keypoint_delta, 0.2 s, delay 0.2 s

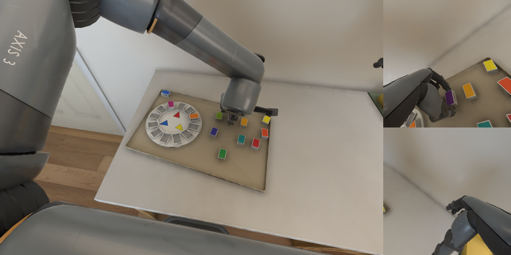R 490 250 320, 0 100 0, 17 0 99, 96, tips 17 -13 122, 29 106 123, 6 107 125, -18 107 121. L 139 460 369, 1 100 0, -10 0 -99, 16, tips 16 -23 123, 26 -69 125, 6 -44 71, -13 -40 63. Camera 1276, 0 82 57, 100 0 0

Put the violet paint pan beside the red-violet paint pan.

R500500500 L442476510507500516495500487t501494499i499506499m500500496r500499497
